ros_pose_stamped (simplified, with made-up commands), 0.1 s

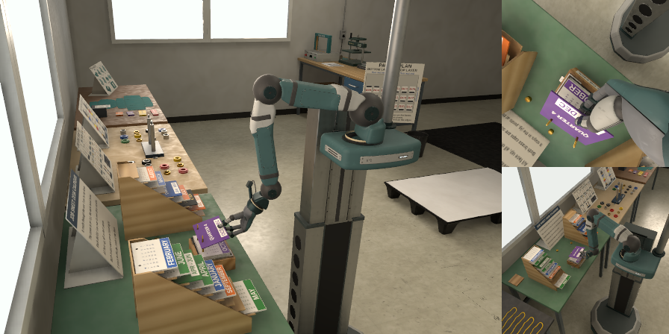R -58 -470 951, -12 -96 -25, -8 26 -96, 1, tips 15 37 125, 21 53 125, 5 53 125. Base. Camera 1234 -809 1750, -87 30 -38, 32 95 2
pose: {position: {x: -0.0580, y: -0.4702, z: 0.9506}, orientation: {x: -0.007, y: -0.791, z: 0.608, w: 0.070}}
gripper: {position: 0.0008}
thumb: {thumb_x: 0.0151, thumb_y: 0.0374, thumb_z: 0.1246}
index: {index_x: 0.0215, index_y: 0.0530, index_z: 0.1252}
middle: {middle_x: 0.0047, middle_y: 0.0535, middle_z: 0.1246}
base: {forward: 0.0000, left: 0.0000, turn_left: 0.000}

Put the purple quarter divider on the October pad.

pose: {position: {x: -0.0580, y: -0.4701, z: 0.9438}, orientation: {x: -0.007, y: -0.804, z: 0.590, w: 0.068}}
gripper: {position: 0.0121}
thumb: {thumb_x: 0.0151, thumb_y: 0.0314, thumb_z: 0.1246}
index: {index_x: 0.0215, index_y: 0.0610, index_z: 0.1252}
middle: {middle_x: 0.0047, middle_y: 0.0615, middle_z: 0.1246}
base: {forward: 0.0001, left: 0.0000, turn_left: 0.000}
